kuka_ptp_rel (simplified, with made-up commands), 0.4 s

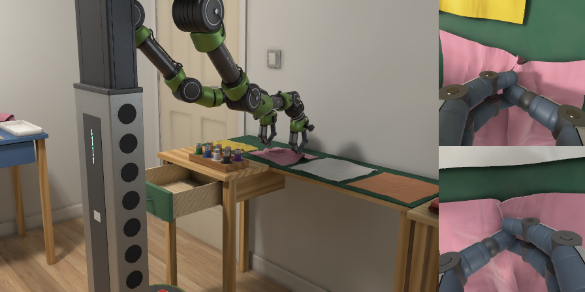R joints -14 36 52 -12 -50 -160, 723 -83 824, -2 0 -100, -100 3 2, 0, tips 0 -5 140, 12 -1 142, -12 -2 145. L joints -12 34 54 -11 -50 -162, 724 100 825, -1 0 -100, 100 3 -1, 0, tips 0 0 139, 12 -3 143, -12 0 143. Torso joints 644. Base. Camera -813 -1392 1337, 62 74 -24, 77 -64 0

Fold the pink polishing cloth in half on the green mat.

R: PTP_REL {A1 0.00, A2 0.26, A3 0.66, A4 0.15, A5 -0.88, A6 -0.25}
R: SET_thumb({thumb_x 0.0, thumb_y 1.1, thumb_z 0.2})
R: SET_index({index_x 0.0, index_y -0.9, index_z -0.1})
R: SET_middle({middle_x 0.0, middle_y -0.9, middle_z -0.5})
L: PTP_REL {A1 -0.06, A2 -0.07, A3 1.16, A4 -0.40, A5 -0.82, A6 -0.13}
L: SET_thumb({thumb_x 0.0, thumb_y 5.5, thumb_z 6.3})
L: SET_index({index_x 0.0, index_y -3.6, index_z 4.8})
L: SET_middle({middle_x 0.0, middle_y -6.9, middle_z 5.6})
